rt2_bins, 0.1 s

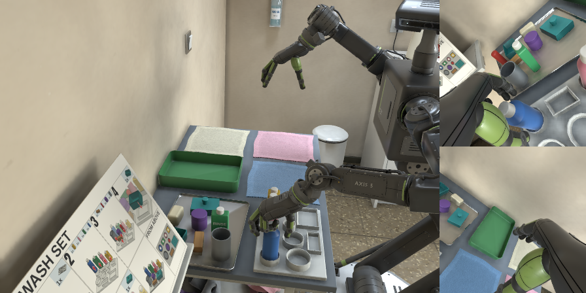R 426 27 393, 0 0 -100, 100 0 0, 96, tips 15 -12 123, 21 106 124, 4 106 125, -13 107 122, -28 104 102. L 421 406 113, 1 1 -100, -100 1 -1, 63, tips 15 -8 124, 24 -86 126, 6 -86 125, -10 -40 66, -22 -39 59. Base. Camera 422 1255 818, 15 -87 -47, -99 -17 1

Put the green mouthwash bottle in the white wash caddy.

0 128 128 128 128 128 128 0 128 128 128 128 128 128 128 128 128 128 128 128 128 128 128 128 128 138 128 128 128 87 128 128 128 128 128 128 128 128 128 128 128 128 128 128 128 128 128 128
